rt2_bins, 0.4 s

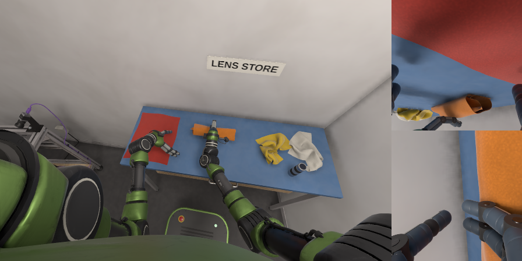R 621 -3 916, 91 1 -42, -42 -1 -91, 12, tips 0 -15 146, 12 14 147, -12 14 146. L 493 209 875, 29 -58 -76, 89 45 0, 126, tips 0 75 146, 12 -74 147, -12 -74 147. Base. Camera 99 12 1710, 51 9 -86, 17 -99 0

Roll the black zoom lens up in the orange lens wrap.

0 140 128 127 128 128 128 230 128 128 128 128 128 128 128 128 128 128 128 128 128 128 128 0 128 128 128 128 128 128 128 128 128 128 128 128
